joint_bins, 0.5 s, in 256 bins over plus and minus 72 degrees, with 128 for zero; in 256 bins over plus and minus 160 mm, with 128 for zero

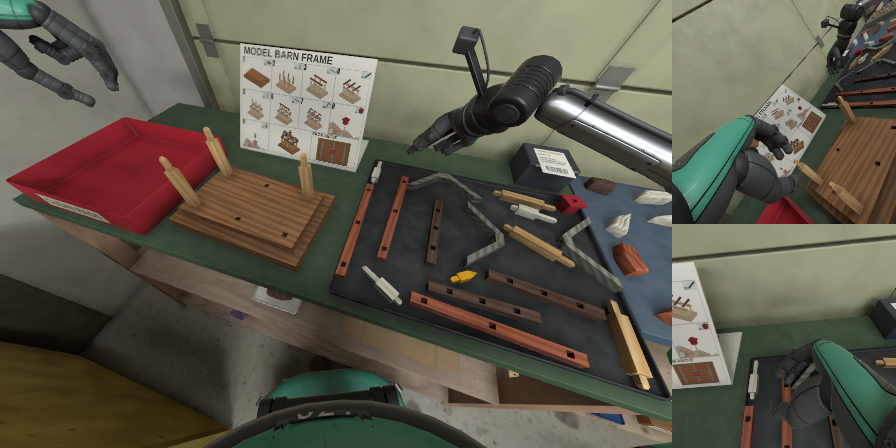R joints 70 67 -58 116 55 -70 106, 566 -228 161, 30 54 -79, 72 -67 -18, 26, tips 15 26 124, 24 67 125, 6 68 125, -10 40 66, -21 39 59. L joints 75 67 -36 84 117 -80 -42, 534 319 302, 18 -30 -94, -48 81 -34, 27, tips 15 -26 125, 24 -68 125, 6 -68 126, -10 -40 66, -21 -39 60. Torso joints 238. Base. Camera 137 -7 442, 62 -6 -78, -8 -100 1

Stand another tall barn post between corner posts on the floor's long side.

119 152 130 119 142 146 90 69 128 128 128 128 128 128 128 128 128 128 128 128 128 128 128 128 128 128 128 128 128 128 71 128 128 128 128 128 128 128 128 128 128 128 128 128 128 128 128 128 128 128
